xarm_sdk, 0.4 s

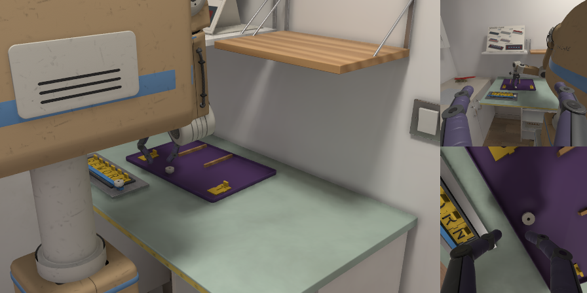R 315 -415 61, 6 -1 -100, -48 -88 -2, 37, tips 0 -27 146, 0 26 147. L 250 232 444, 12 -99 -7, -99 -12 2, 126, tips 0 75 146, 0 -74 147. Base. Camera -781 311 614, 70 -61 -37, -66 -75 -1
right.set_servo_cartesian([315.0, -415.5, 60.9, -178.9, -3.2, -28.7])
right.set_gripper_position(250)
right.move_thumb(0.0, -27.3, 146.1)
right.move_index(0.0, 26.4, 146.8)
left.set_servo_cartesian([249.7, 232.3, 444.4, 166.7, -85.9, -69.6])
left.set_gripper_position(850)
left.move_thumb(0.0, 74.6, 146.0)
left.move_index(0.0, -74.1, 146.5)
base.move(0.0, 0.0, 0.0)

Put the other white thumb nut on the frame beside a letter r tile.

right.set_servo_cartesian([317.4, -451.4, 47.4, -179.9, -0.2, -30.1])
right.set_gripper_position(251)
right.move_index(0.0, 26.6, 146.8)
left.set_servo_cartesian([249.7, 231.6, 444.5, 167.4, -85.9, -70.4])
